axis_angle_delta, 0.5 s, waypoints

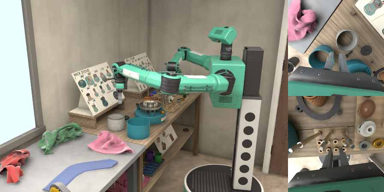R 416 -174 898, 0 0 -100, -16 -99 0, 21. L 695 316 982, 1 0 -100, 26 -97 0, 17. Base. Camera 256 2037 1570, 16 -94 -30, -99 -17 0

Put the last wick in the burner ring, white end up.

right position: -0.6 -3.6 -2.4; rotation: -0.25 0.07 0.97 1.1
left position: 0.0 0.1 0.0
base: 0.0 0.0 0.0
